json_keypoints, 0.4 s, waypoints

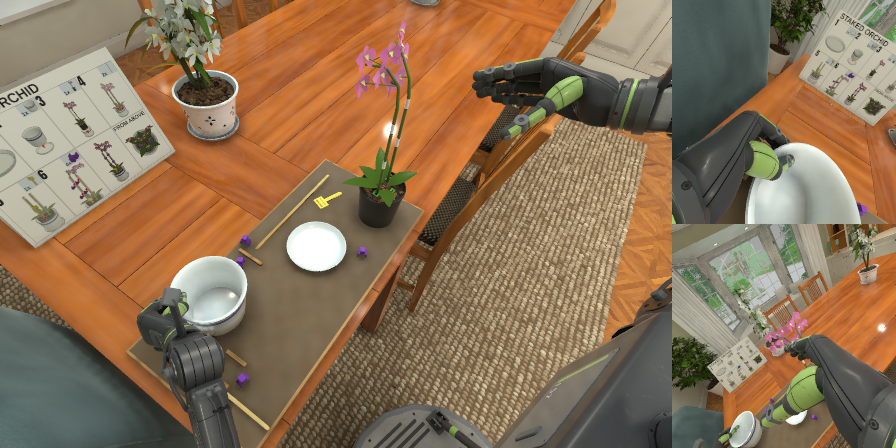R 404 -160 1270, 52 74 -43, 82 -57 1, 96, tips 15 -12 123, 21 106 124, 4 106 125, -13 107 122, -28 104 102. L 633 296 865, 63 -54 -56, -53 -82 21, 0, tips 15 -38 124, 22 -51 125, 5 -53 125, -13 -52 121, -28 -50 109. Base. Camera 205 302 1573, 44 -42 -80, -62 -78 7
{"right": {"points": [341.6, -249.3, 1321.5, 355.9, -127.3, 1269.8, 451.3, -193.3, 1270.7], "thumb": [14.9, -12.0, 123.1], "index": [21.1, 105.6, 124.2], "middle": [3.9, 106.3, 125.3], "ring": [-12.6, 106.7, 121.6], "little": [-28.2, 104.4, 102.2]}, "left": {"points": [557.5, 360.8, 931.9, 627.5, 287.4, 867.0, 638.1, 303.9, 862.8], "thumb": [15.4, -37.9, 123.8], "index": [21.9, -51.3, 124.9], "middle": [4.9, -53.4, 125.0], "ring": [-12.8, -51.7, 120.9], "little": [-28.1, -50.1, 109.4]}, "base": [0.0, 0.0, 0.000]}

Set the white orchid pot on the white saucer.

{"right": {"points": [341.4, -249.4, 1321.5, 355.8, -127.4, 1269.7, 451.2, -193.4, 1270.8]}, "left": {"points": [557.3, 361.3, 938.8, 627.3, 287.8, 874.0, 637.8, 304.3, 869.7], "thumb": [19.0, -65.7, 110.5], "index": [19.7, -37.3, 118.0], "middle": [4.6, -45.4, 120.7], "ring": [-12.2, -48.3, 119.3], "little": [-27.9, -50.9, 109.4]}}
